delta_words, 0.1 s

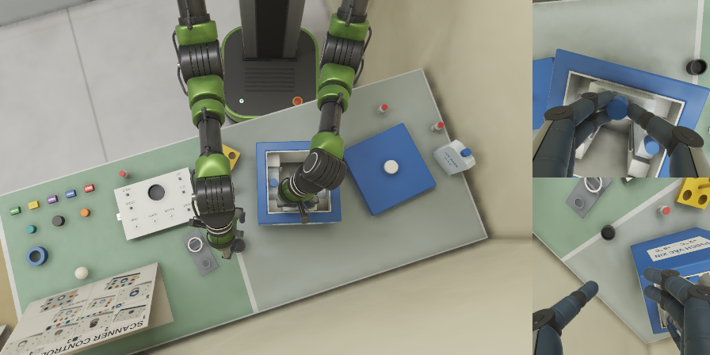R -72 1058 14, 17 98 -2, 16 0 99, 52, tips 0 -35 145, 12 34 146, -12 34 146. L 98 1104 94, 15 97 -18, -97 11 -20, 13, tips 0 14 143, 12 -17 148, -12 -15 146. Base. Camera 1350, 1 99 15, 100 -1 0

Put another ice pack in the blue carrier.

R right 0 open 1t500500500i500501500m500501500 L down 38 close 13t500482491i500516493m500518493 B500500500
